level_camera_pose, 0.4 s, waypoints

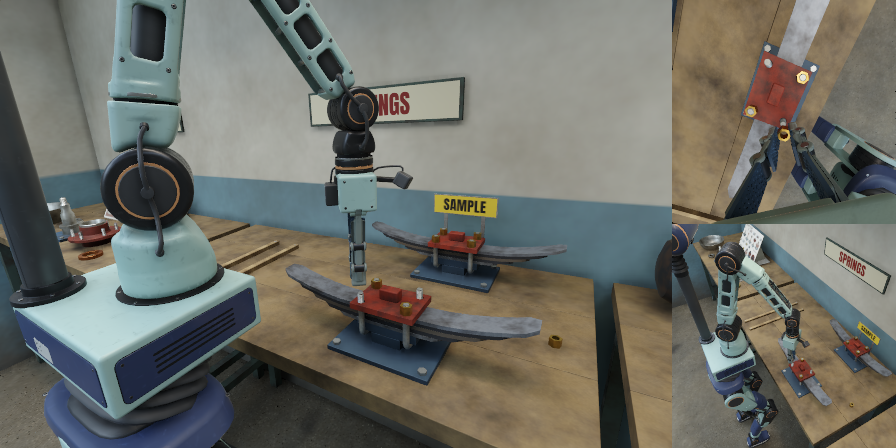R 24 272 593, -1 100 0, 6 0 -100, 18. Base. Camera 431, -2 29 96, 100 6 0
R506568398499600500506500400018 B500500500

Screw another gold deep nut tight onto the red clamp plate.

R507573398500600500506500400000
